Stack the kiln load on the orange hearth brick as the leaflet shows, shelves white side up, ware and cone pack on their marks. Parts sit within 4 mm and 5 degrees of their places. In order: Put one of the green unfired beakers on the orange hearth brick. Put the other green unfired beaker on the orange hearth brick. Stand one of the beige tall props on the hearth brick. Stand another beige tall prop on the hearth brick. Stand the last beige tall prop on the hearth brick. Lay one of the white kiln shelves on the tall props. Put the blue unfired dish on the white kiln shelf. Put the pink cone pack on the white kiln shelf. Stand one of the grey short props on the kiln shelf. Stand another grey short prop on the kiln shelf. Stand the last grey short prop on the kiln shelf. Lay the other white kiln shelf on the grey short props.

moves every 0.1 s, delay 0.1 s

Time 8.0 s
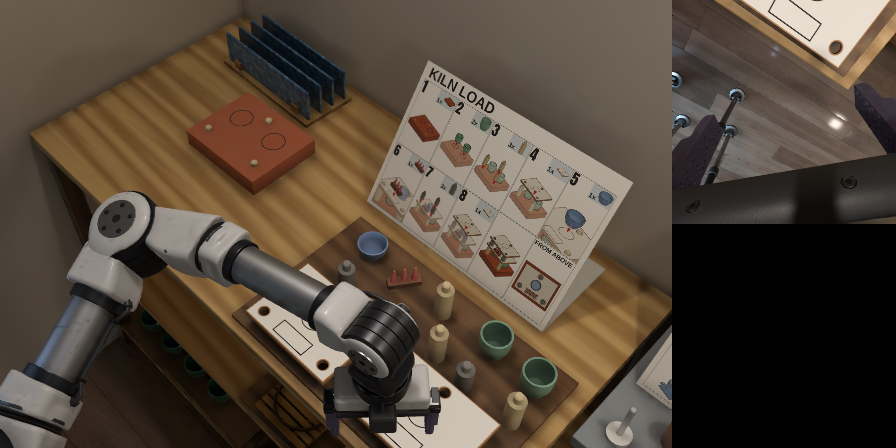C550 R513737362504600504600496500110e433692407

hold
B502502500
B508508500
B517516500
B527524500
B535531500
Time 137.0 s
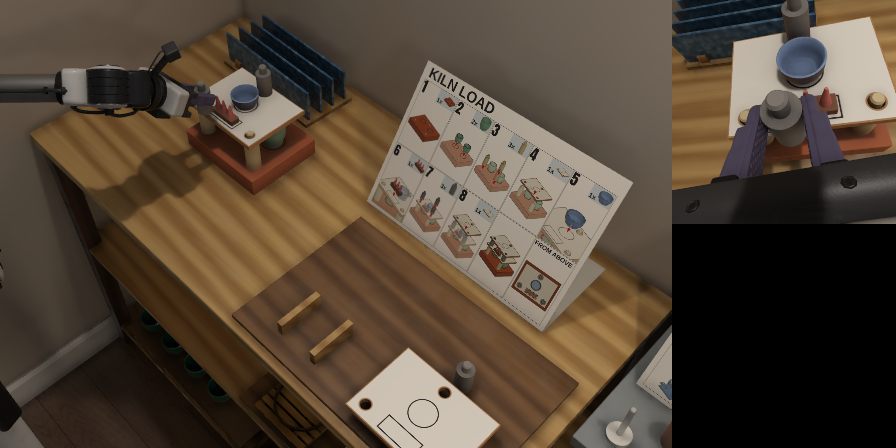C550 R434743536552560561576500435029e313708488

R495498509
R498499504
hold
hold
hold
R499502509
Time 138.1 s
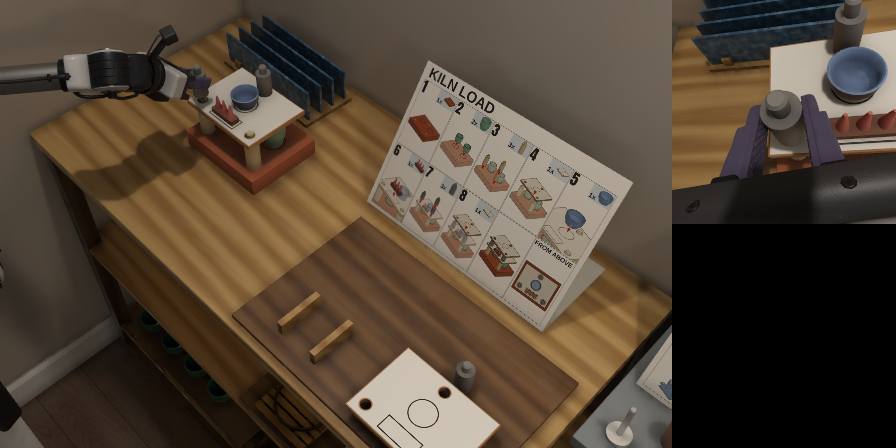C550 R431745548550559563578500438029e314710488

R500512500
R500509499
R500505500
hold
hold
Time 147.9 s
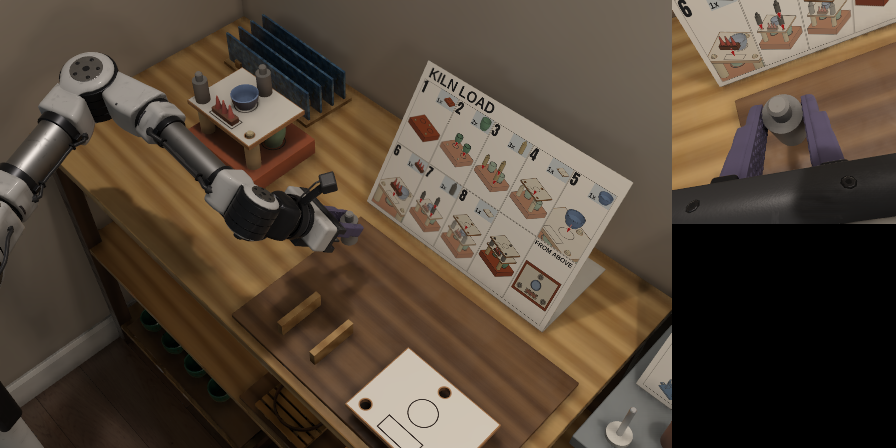C550 R502752464563564545558500419029e399706495

R464491545500499500500
R464492545
R464491545500498500500
R464491545
R464491545
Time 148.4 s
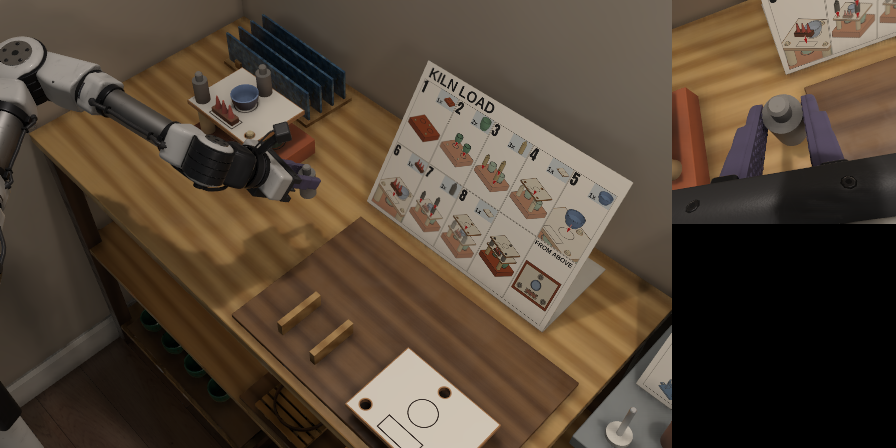C550 R484747487562564546560500420029e370703502

R464491545500499500500
R465491544
R467491542
R471493537501499501500
R476494530
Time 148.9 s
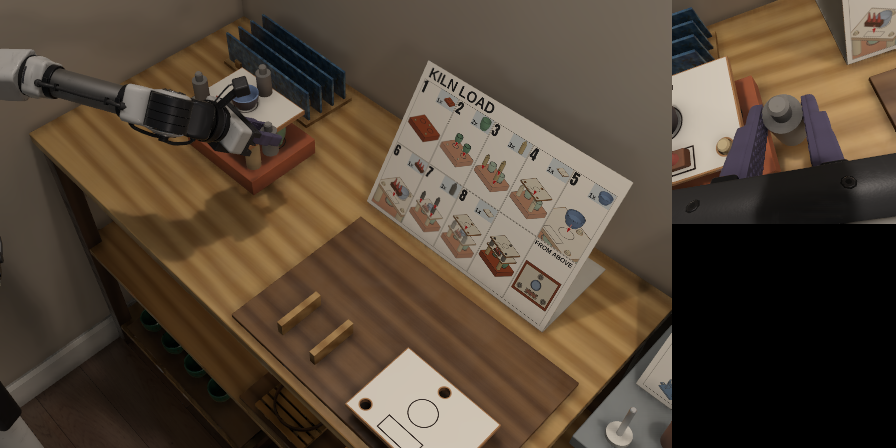C550 R466743509561564546560500420029e343702500

R482496522500499500500e480494492
R487497516e485497494
R493498508
hold
hold
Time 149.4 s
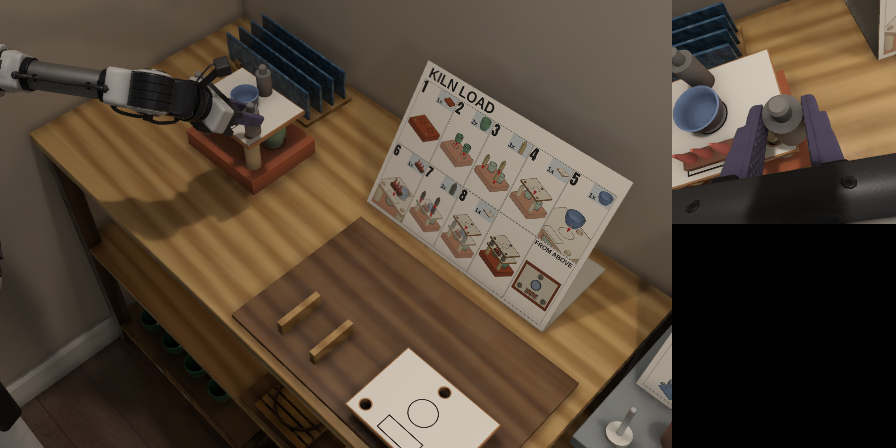C550 R459741518561564547561500421029e333701496

hold
R496502508
R493505514
R492509516
R494511511
R497512506
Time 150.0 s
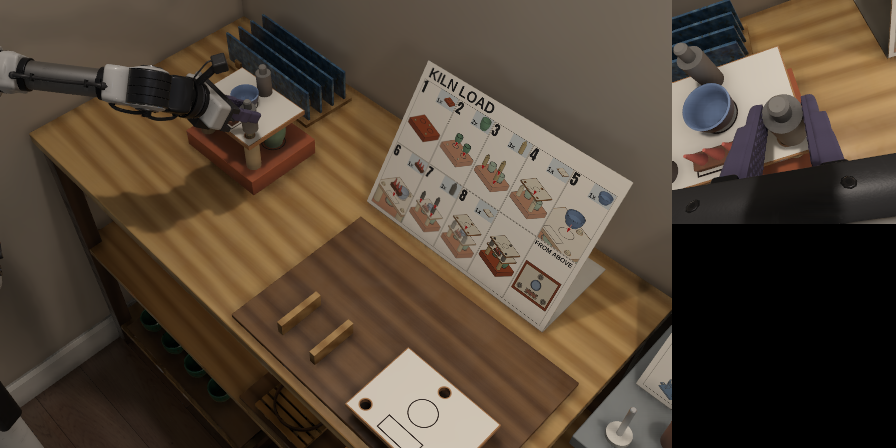C550 R457743522561564547561500421029e331703496

R499511502
R500510500
R500508500
R500504500
hold
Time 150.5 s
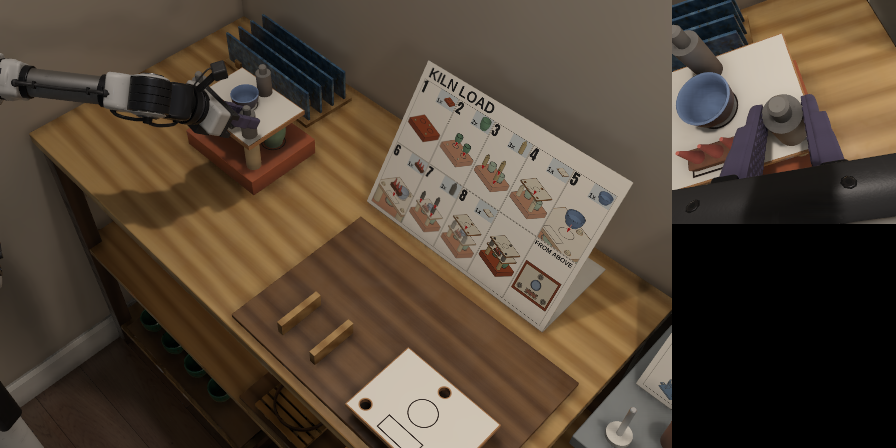C550 R457749523561564547561500421029e330706496

hold
R500500500500500500515
hold
hold
hold
hold
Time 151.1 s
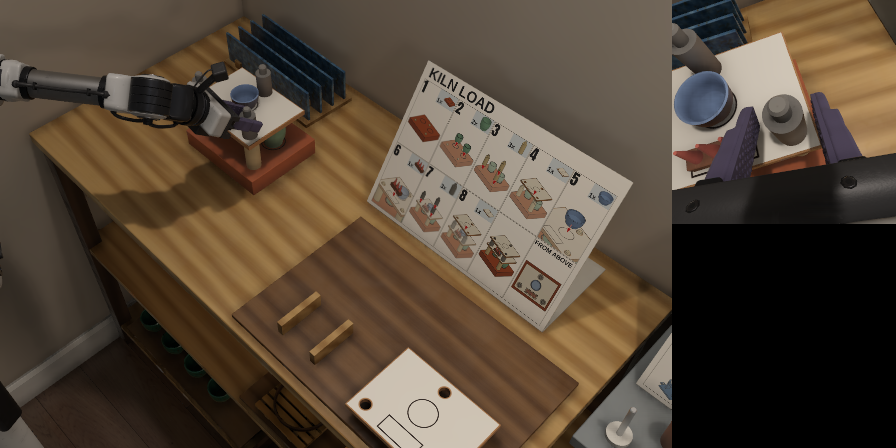C550 R457749523561564547561500421044e330706496

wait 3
R497489497
R494477494501500500516
R493463488502501501500
R498460480504503501500
R512474470508506501500
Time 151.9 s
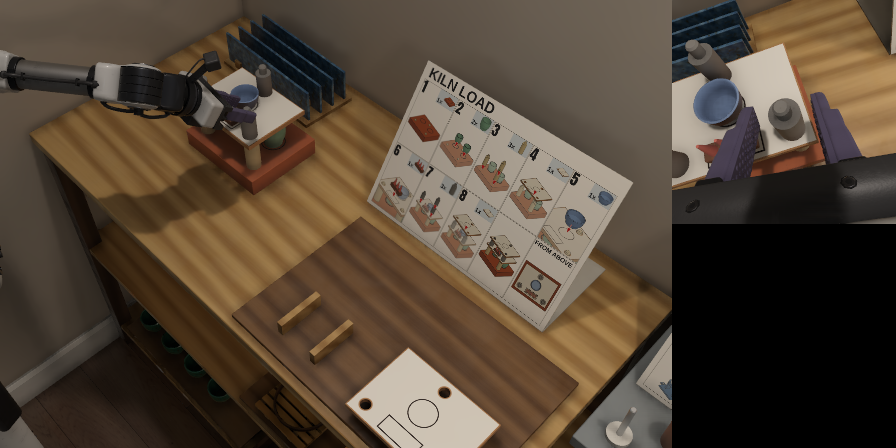C550 R455739520561564548560502420045e328701495

R526494462513509501500
R535507457516511502500
R536510457517511502500
R535510455517511502500
R534510454516511502500
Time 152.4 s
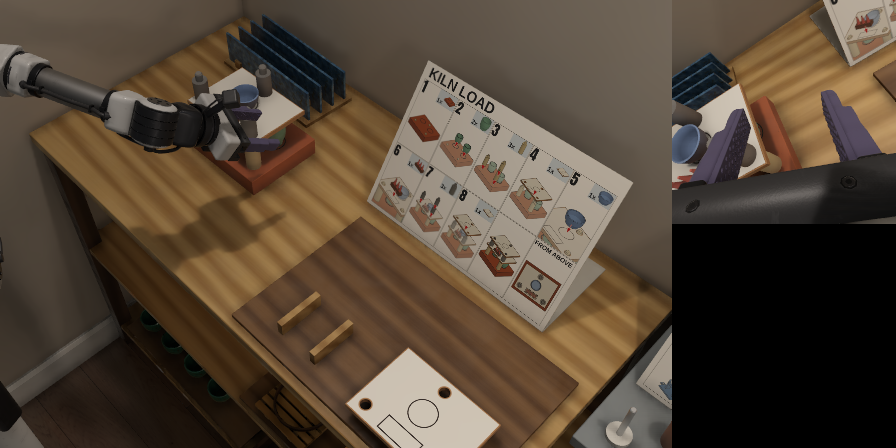C550 R468737501567553552547524415060e341696498

R532510452516512502500
R529510451516512502500
R526510449516511502500
R525510447515510501500
R523510446515510501500
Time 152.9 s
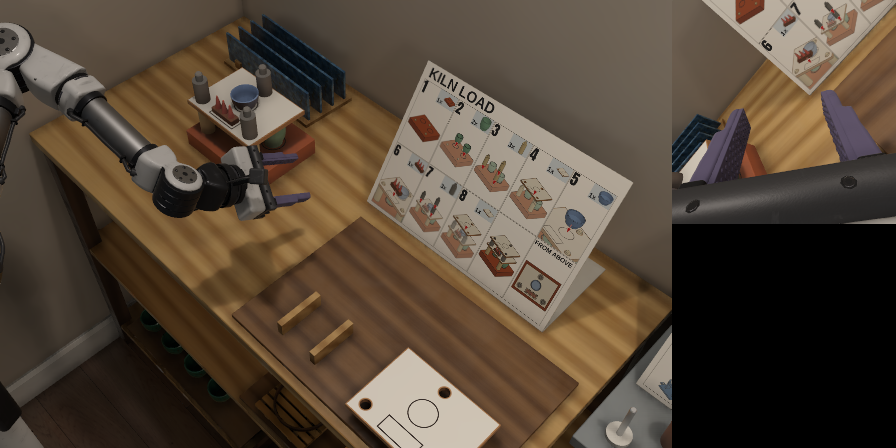C550 R483742476576541551529549418060e366695500

R520509446514511502500
R519509446515511502500
R518509445515510502500
R517510444515510502500
R515510444515510502500
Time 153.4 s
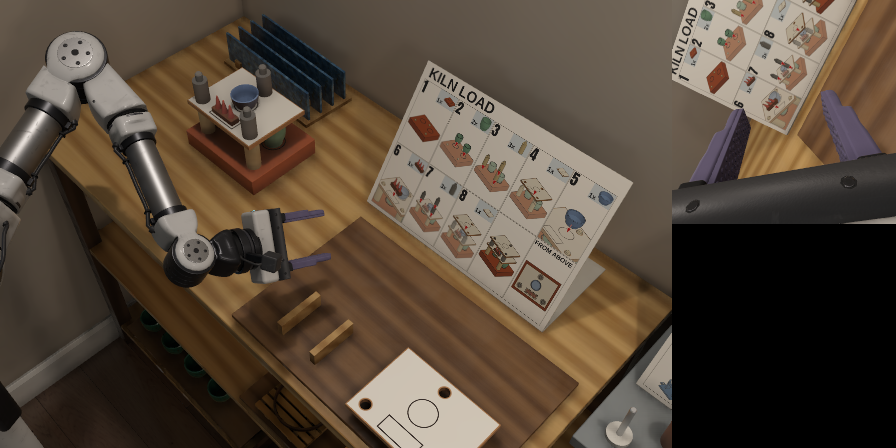C550 R493746448583530546514570430060e396695494

R514510443515511502500
R512510442515511502500
R510511442516511502500
R508511442516511502500
R506511442516512502500
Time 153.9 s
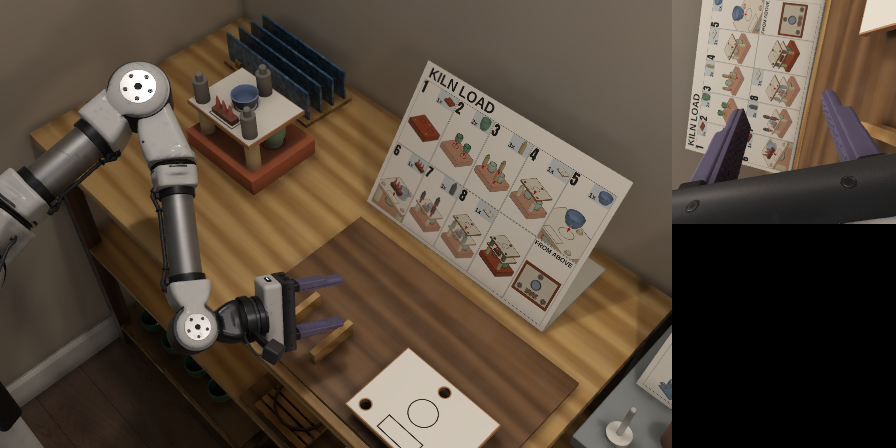C550 R499752419591522537500587450060e423696477

R505511443516512502500
R503511444516511502500
R502510447515510502500
R500509454513509502500
R500507462511508501500
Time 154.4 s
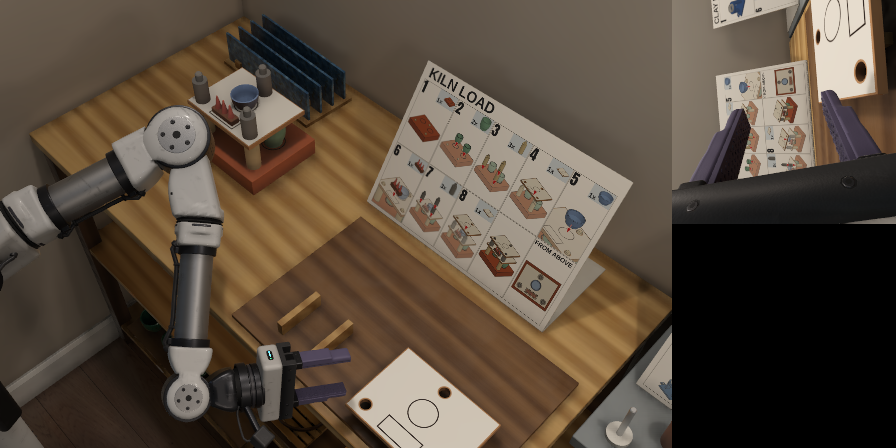C550 R501757392596516524490597477060e441698455

R500506472508506501500
R500504481505504501500
R500503490503502501500
hold
hold
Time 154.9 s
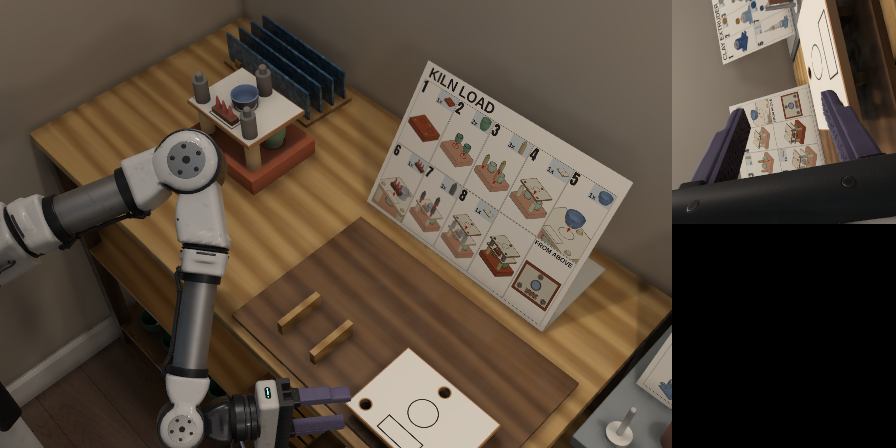C550 R501759381597515519487598488060e446699445

hold
R503508501
R506518502
R509525503
R510526503
R511520502
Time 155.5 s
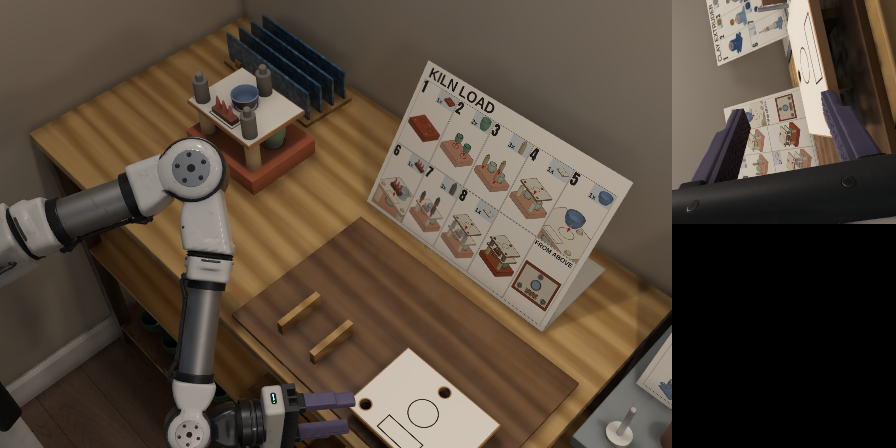C550 R503765381597515519487598488060e447703444

R513514502
R516507504
R517505504
R516502504
R514502503
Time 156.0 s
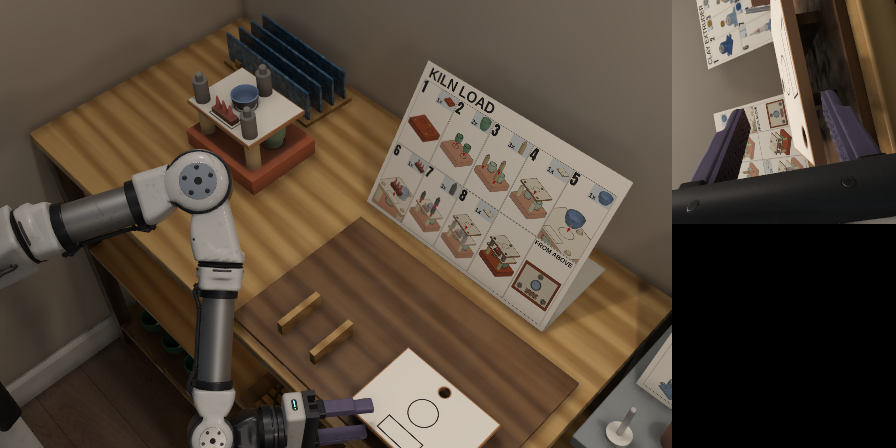C550 R510771383597515519487598488060e448707443

hold
R503501500
hold
R500500500500500500460
R500500500500500500460
R500499500500500500460e500497499
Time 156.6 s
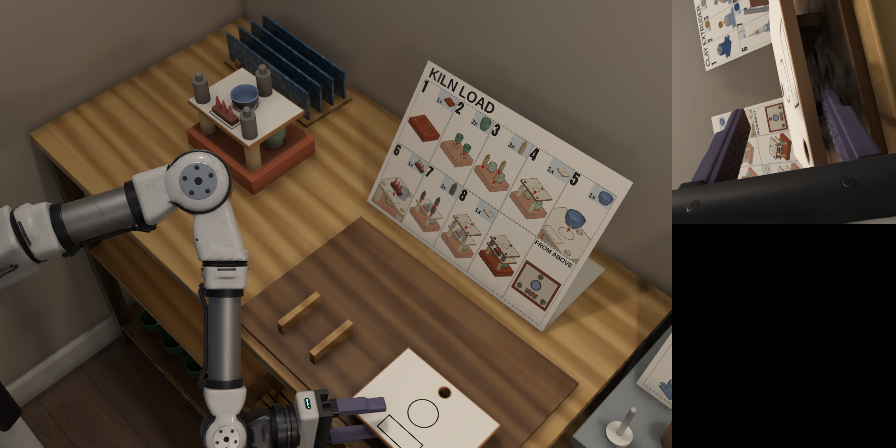C550 R514772384597515519487598488060e448707443

Re500497499
R500500500500500500460
R500500500500500500465
hold
R500499500
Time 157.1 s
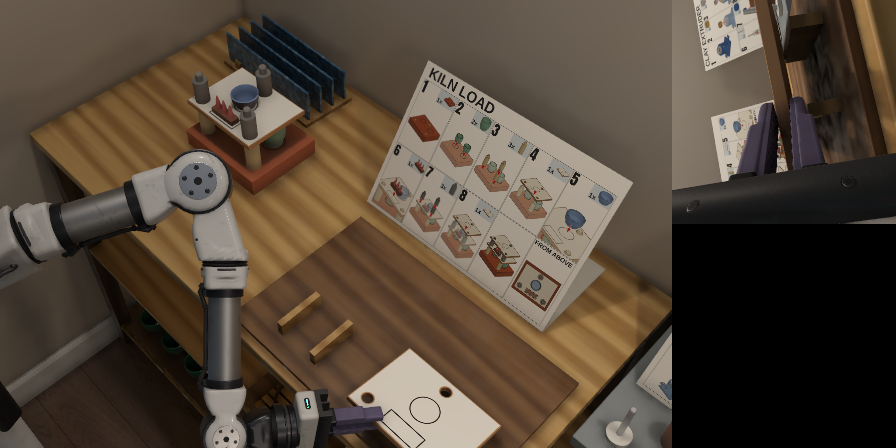C550 R514772384597515519487598488010e448707443

hold
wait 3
R500492500503500497500
R500483502506500494500
R497471511508500491500
R493466523509500489500
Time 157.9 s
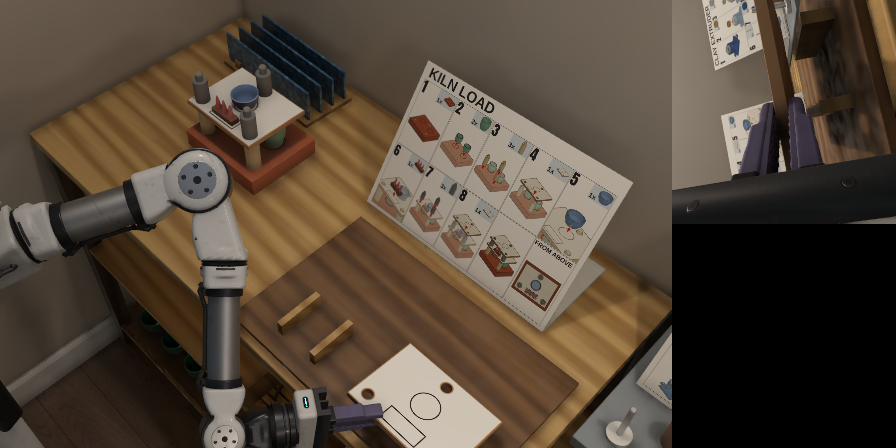C550 R514768384598510519491599493010e448705442

R487471538e484485531
R484479547503500495500e476495550
R482484554e468497558
R482485555e463496555
R481485553500499498500e460493549
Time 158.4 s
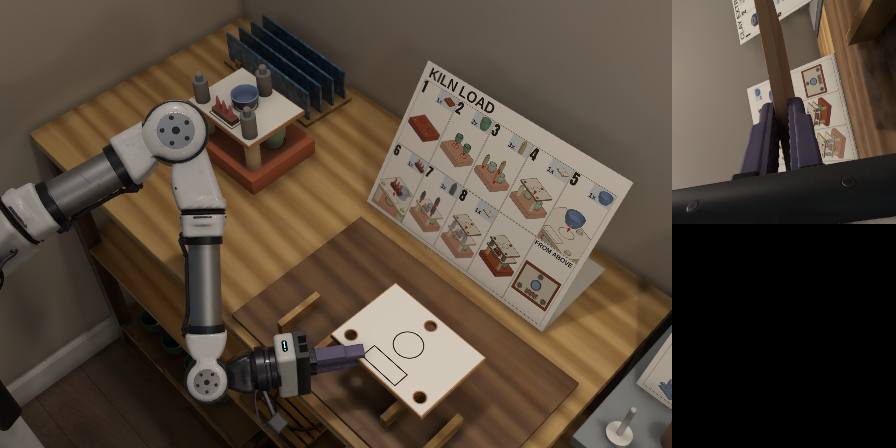C550 R507757405598502519498600500010e438698460

R481485553e455494548
R480485553e450493545
R479485553e444495543
R478485552e439496540
R477485552e433500536
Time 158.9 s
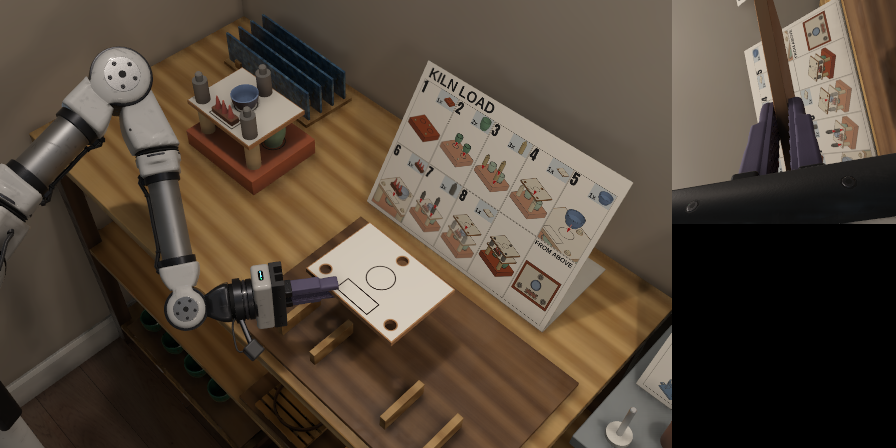C550 R497750432598502519498600500010e414694484

R476485552e431497529
R476486551e428499524
R475485551e423503519
R475486551e424505512
R474486551e429499503
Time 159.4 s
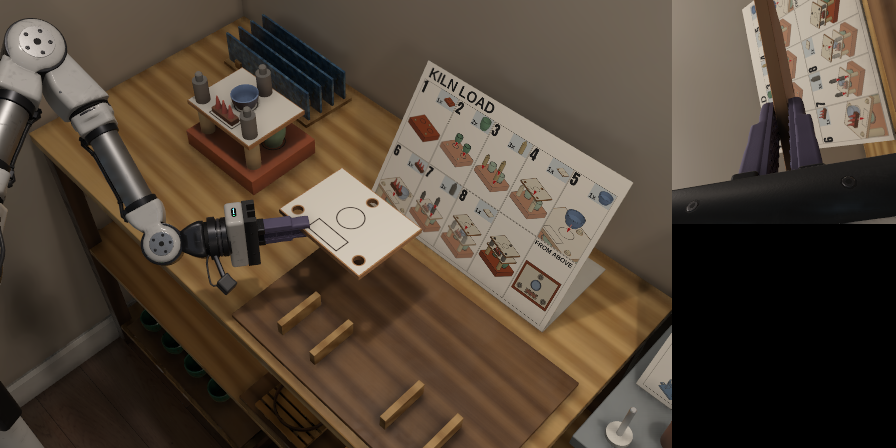C550 R485744458598502519498600500010e377692498

R474487551e428505499
R473487551e432506494
R472489551e437505490
R471490550
R471491550
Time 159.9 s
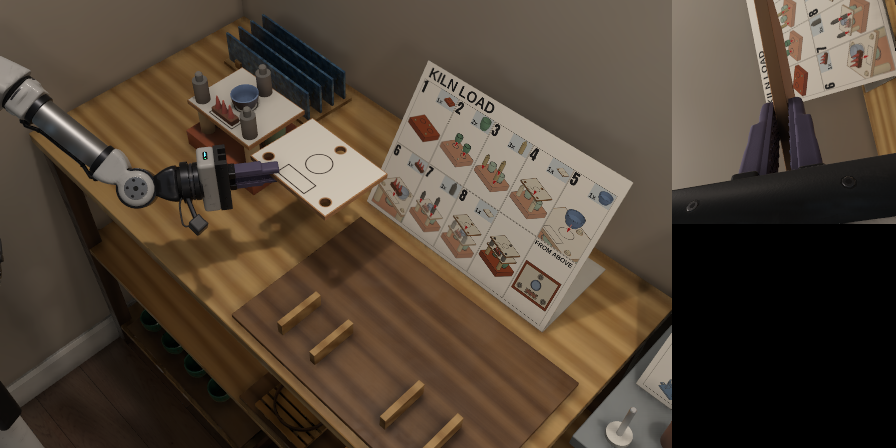C550 R471739483598502518498600500010e342691497

R471491550
R471492550
R470493549
R469494548
R471495543501498497500e468539485
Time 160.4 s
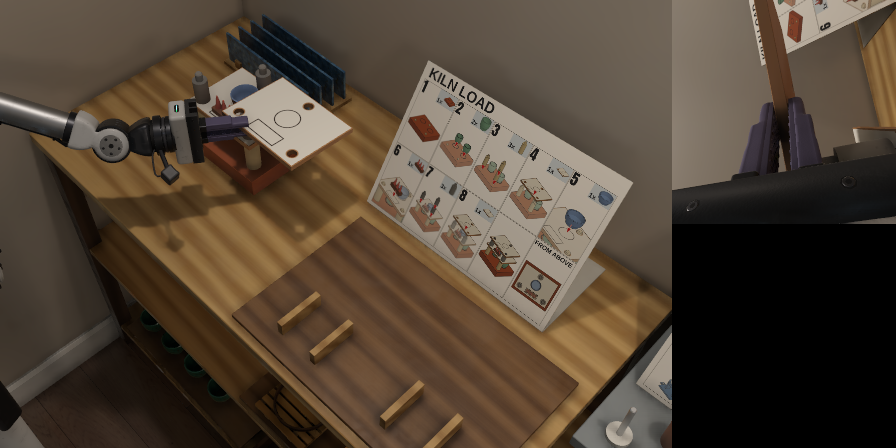C550 R457736508598502518498600499010e317699488

R474497539e476535487
R476497537e487508491
R473498541
R472498540
R475499536500499499500
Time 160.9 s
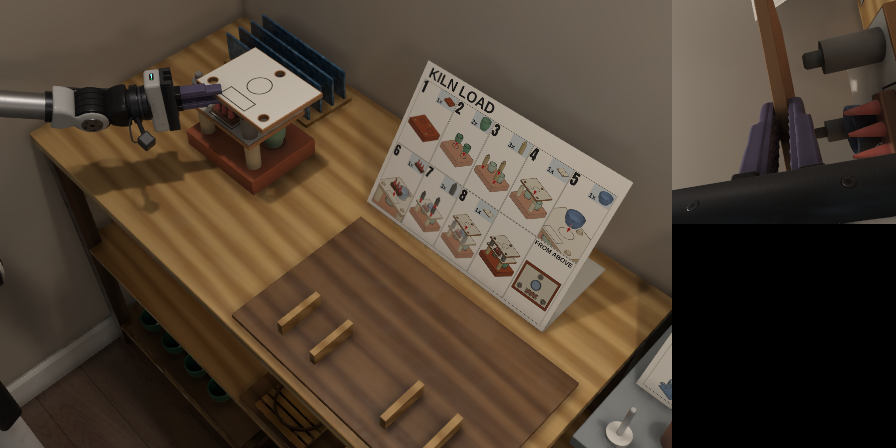C550 R443735528598501519499600500010e307705482

R479499530
R484498522
R490498515
R496498507
hold
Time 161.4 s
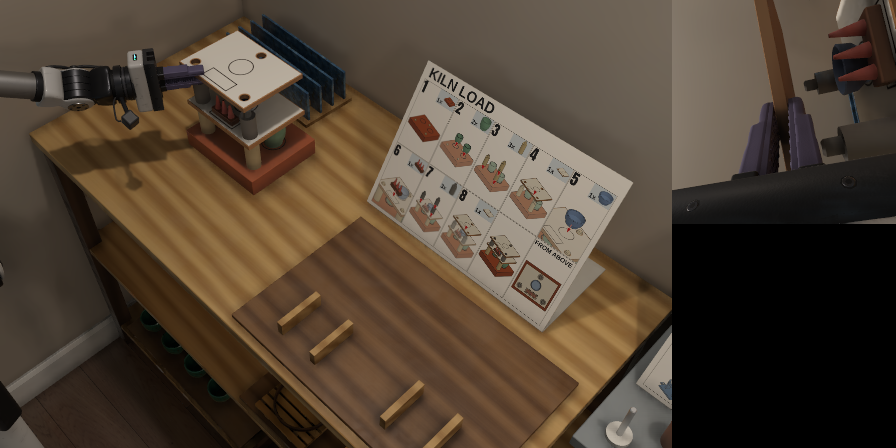C550 R435735540598501520499600500010e310694482

hold
hold
R499498500
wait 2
R500497499501500497500
hold
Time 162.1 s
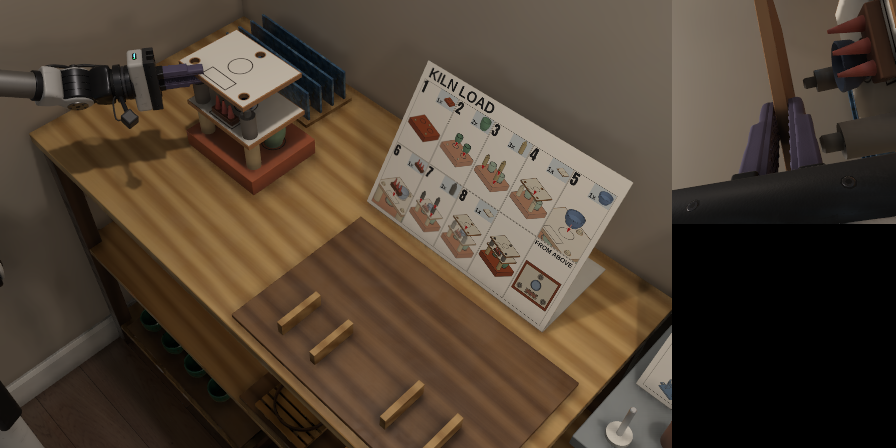C550 R434735541598501520499600500010e310694482

hold
hold
R501503500
R502508500
R501511500
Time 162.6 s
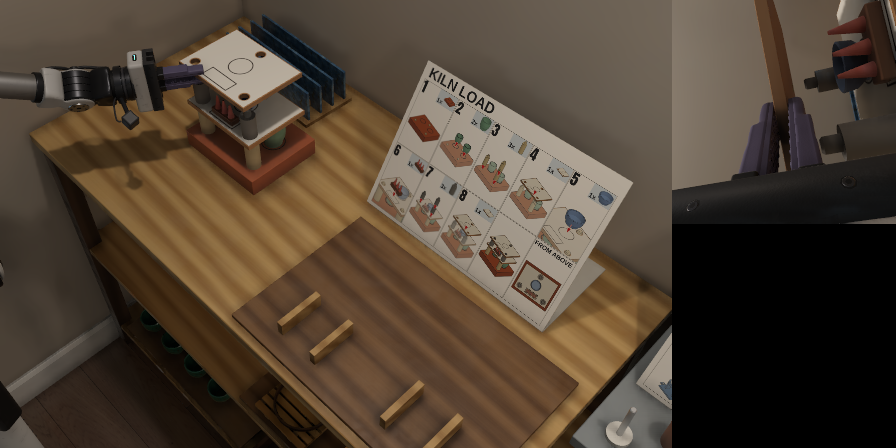C550 R435736540598500520500600500010e310695482

R500509499
R500508499
R500508499
R500509500
R500509500
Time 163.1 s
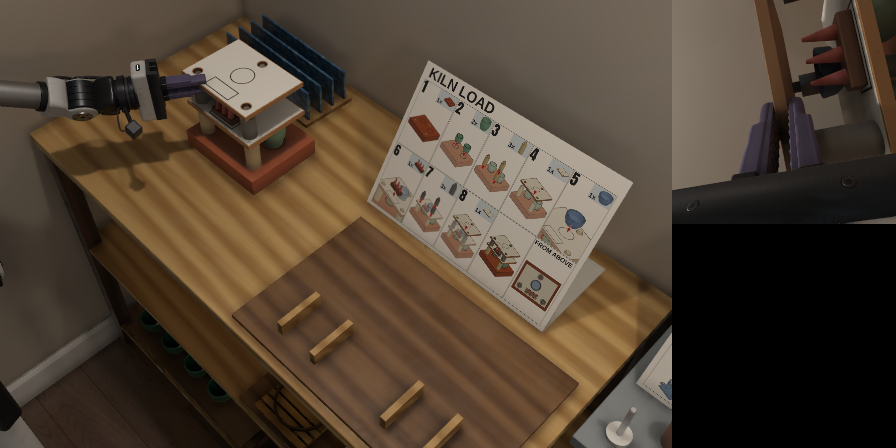C550 R435741540598500520500600500010e310699483

hold
hold
hold
R500499500500500500510
R500500500500500500508
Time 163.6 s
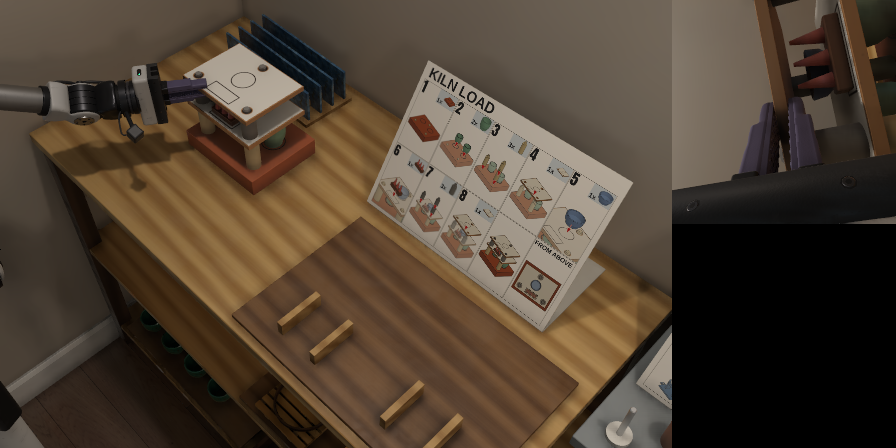C550 R435743540598500520500600500010e310702484

hold
hold
hold
R499500500
hold
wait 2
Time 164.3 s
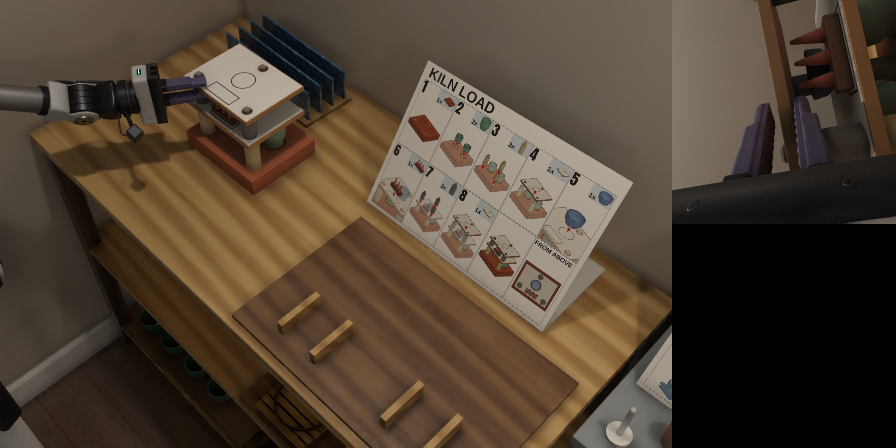C550 R435743540598500520500600500018e310701484

hold
hold
R500501500
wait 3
R490500498
R477499495500500500540
R463494492500500500540
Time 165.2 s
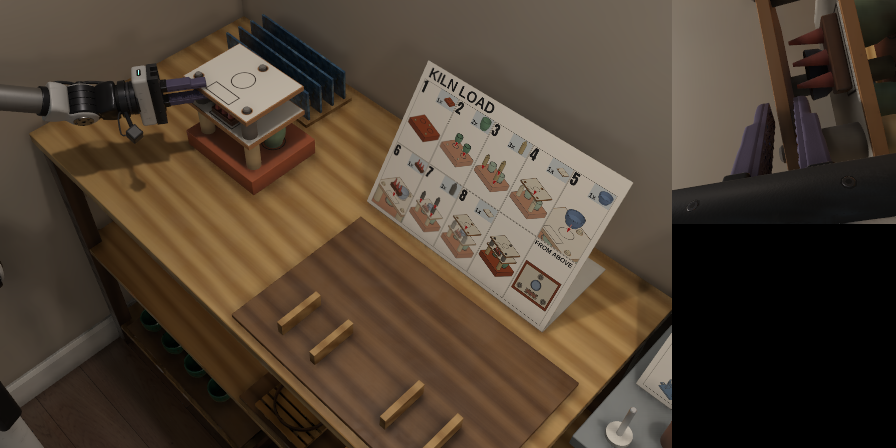C550 R434744540598500520500600500018e309701484

R456488491500500500540
R455480491500500500540e478475469
R459474491500501500540e477479467
R465473492500501499540e478488469
R471477494e483490474
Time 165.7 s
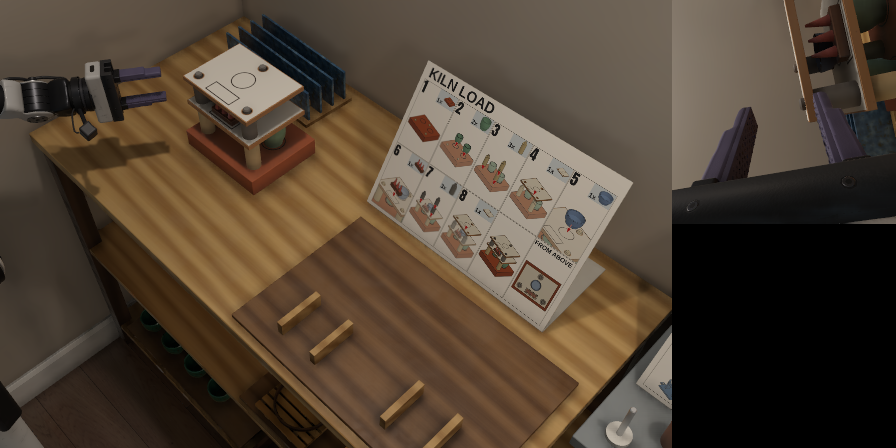C550 R414736536598500521500600500055e299691470

R479484496e490491481
R486489497e492495486
R493494498e494500492
R497497500
hold
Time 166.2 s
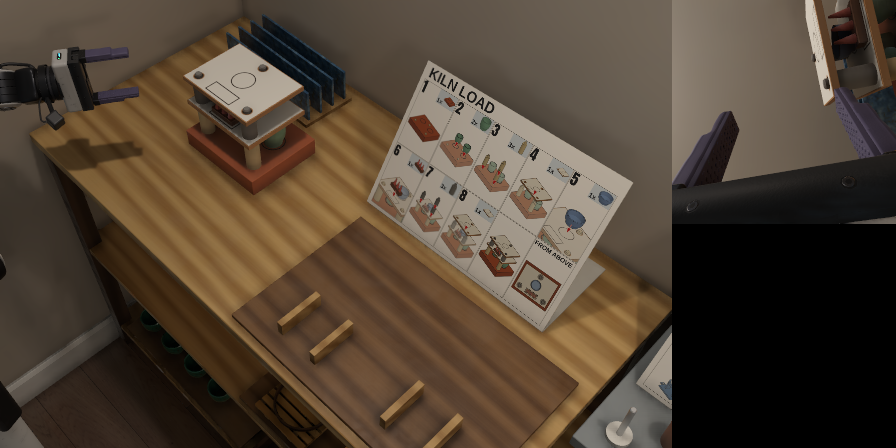C550 R404729534598500520500600500080e293688461

hold
hold
hold
hold
hold
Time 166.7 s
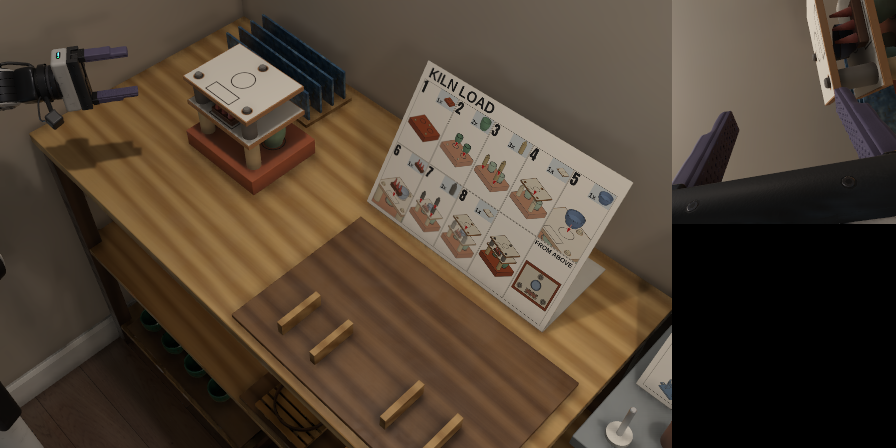C550 R403728534598499520501600500080e293688461

hold
hold
hold
hold
hold
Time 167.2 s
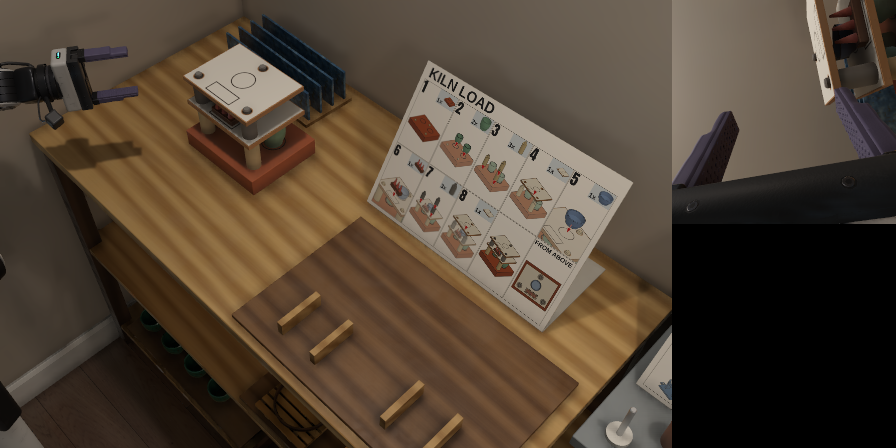C550 R403728534598499520501600500080e293688461

done
